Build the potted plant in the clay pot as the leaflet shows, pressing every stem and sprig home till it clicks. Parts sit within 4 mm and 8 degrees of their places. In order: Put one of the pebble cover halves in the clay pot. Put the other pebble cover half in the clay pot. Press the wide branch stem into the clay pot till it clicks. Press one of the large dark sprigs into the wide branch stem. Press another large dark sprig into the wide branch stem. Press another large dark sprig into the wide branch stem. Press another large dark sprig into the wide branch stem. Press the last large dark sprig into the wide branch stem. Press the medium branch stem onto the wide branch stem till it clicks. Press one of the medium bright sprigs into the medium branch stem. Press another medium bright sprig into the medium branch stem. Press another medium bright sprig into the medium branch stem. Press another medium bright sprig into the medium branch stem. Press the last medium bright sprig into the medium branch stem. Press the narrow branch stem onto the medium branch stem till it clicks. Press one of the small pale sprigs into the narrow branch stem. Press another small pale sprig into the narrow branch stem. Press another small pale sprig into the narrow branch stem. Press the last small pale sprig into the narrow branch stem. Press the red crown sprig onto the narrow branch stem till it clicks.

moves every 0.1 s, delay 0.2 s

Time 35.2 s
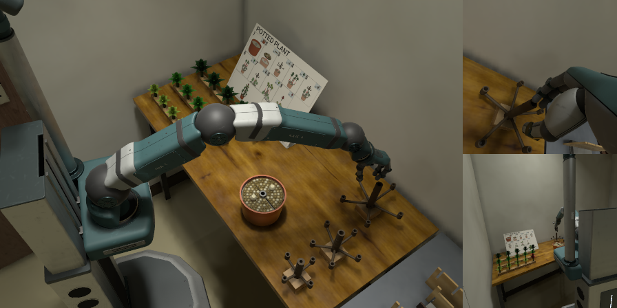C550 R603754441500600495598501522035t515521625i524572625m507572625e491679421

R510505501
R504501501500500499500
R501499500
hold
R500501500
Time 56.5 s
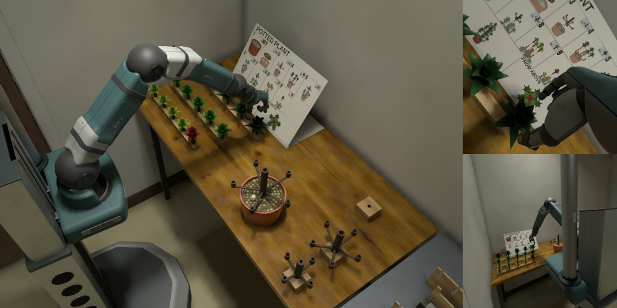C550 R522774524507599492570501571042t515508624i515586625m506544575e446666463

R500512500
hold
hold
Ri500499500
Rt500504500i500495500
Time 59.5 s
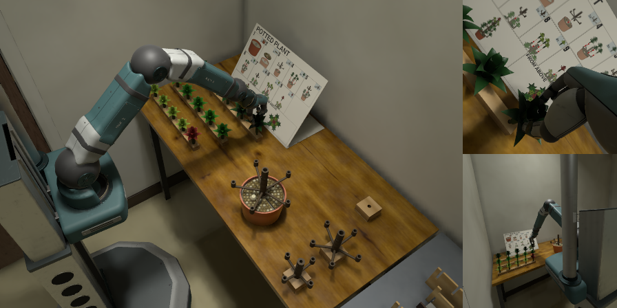C550 R522777524507599492570500571018t516523624i516567625m506544565e447668464

R498456473500504500500t501522494i503477492m500501499
R498457468500505500500t502526492i504473490
R497458465500506501500t503531490i505469488
R497460462500506501500t503535488i506466485
R498461460500506501500t504538485i507463482
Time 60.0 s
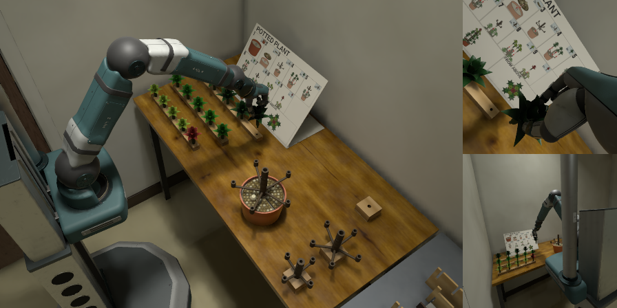C550 R520754511507599493575499566018t516523624i515567625m506545563e438654453

R498463458500507501500t504542481i507460478
R498465457500508501500
R497468455500508501500t504541482
R497470453500508501500
R498472451500509500500
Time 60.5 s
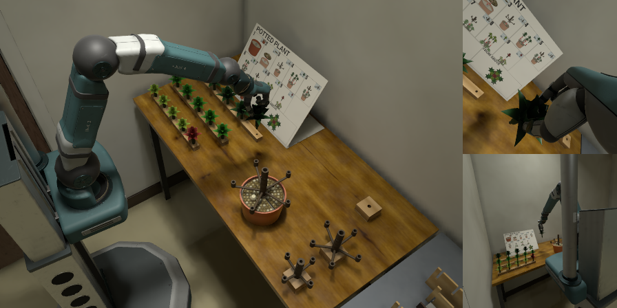C550 R519734490505600493583500556016t515524624i516567625m506545563e424644440

R498475450500510501500
R497480447500511501500
R497485445500511501500
R497492444500512500500
R497500443500513500500
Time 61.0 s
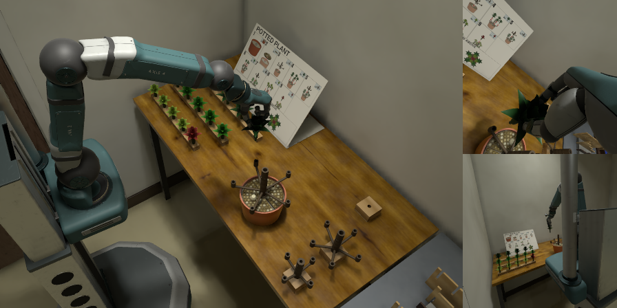C550 R516721464504600492592500540017t515524624i516566625m506545563e411639429

R497509443500513501500
R497518445500512501500
R497526451499511500500
R497531457499509500500
R498533465500508500500
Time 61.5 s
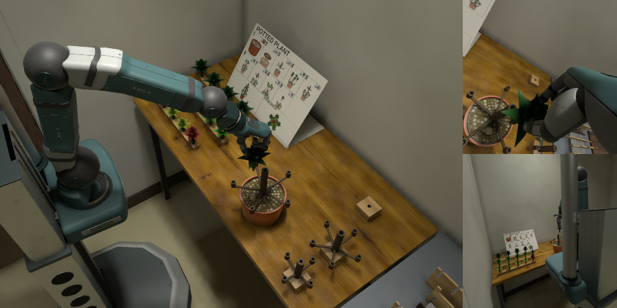C550 R514724437501600493598500518017t515524624i516566625m506545563e405638425

R499531473500506500500
R499526480499504500500
R499521485499503500500t504538484i506462481
R499514490500502500500t503531489i505468486m500501499
Rt502524493i503475491m500501498
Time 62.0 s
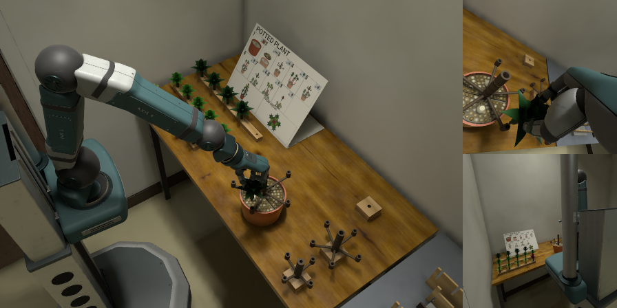C550 R513740423500600492600500506017t515524624i516566625m506545563e410638424

Rt501518495i502479493
Rt501519495
R500500499m500499501
R501501500499499500500
R502503501499498500500
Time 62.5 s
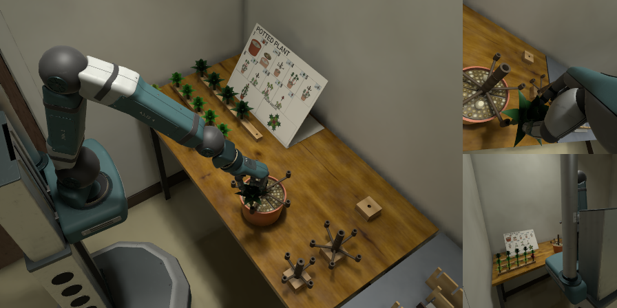C550 R513742421500600492600500505019t515523624i515566625m506546561e412639423

R502504502499498501500
R502505503499498501500
R502505502499498500500
R501505501
R500506500
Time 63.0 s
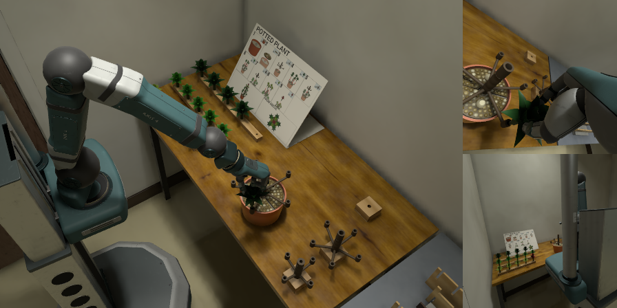C550 R514744421500600491600501508018t515522624i515566625m506545562e414639423

R500507500
R500505500
hold
hold
R500501500
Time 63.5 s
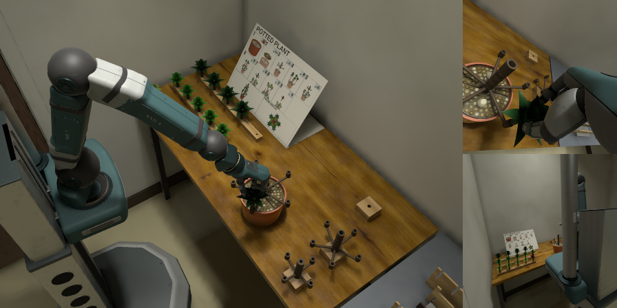C550 R514747422500600490600501509018t515522624i515566625m506545562e416640423

R500504499498497500500
R499507498496494500500
R499507499
R500506500499499500500
R500506500
R500509500t501525493i505476491
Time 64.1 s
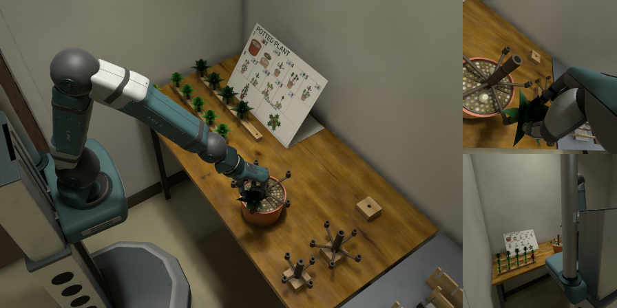C550 R514749421501599486599501514018t515522624i515566625m506545562e418640423

R500511500t501529491i505472489
R500509500t502531489i505469486
R500507500t504535487i504466484
R500507502t503538484i503463480
Rt504540483i505461479
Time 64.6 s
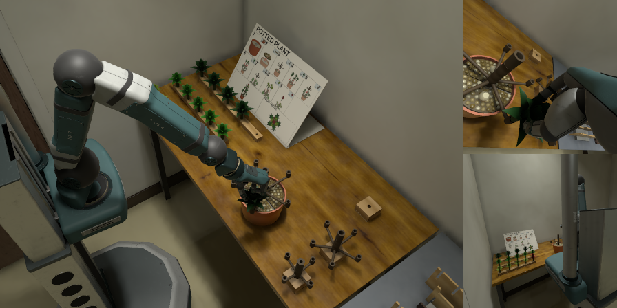C550 R514751420501599486599501513015t516525623i519565625m506545562e420641423

hold
hold
R500503500
R500500500
R500498500
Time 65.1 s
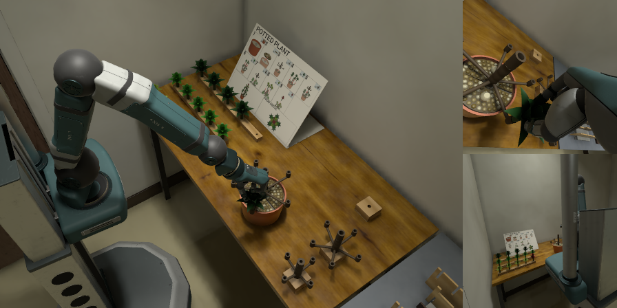C550 R514752421500599486599502514014t514526623i516564625m506545562e420641423

R500497500
hold
R501497500
hold
R500497500
Rt503531489i504469486
Rt501511498i501489497
Rt500499500i500501500
Rt500497500i500503500
Rt500496500i500504500
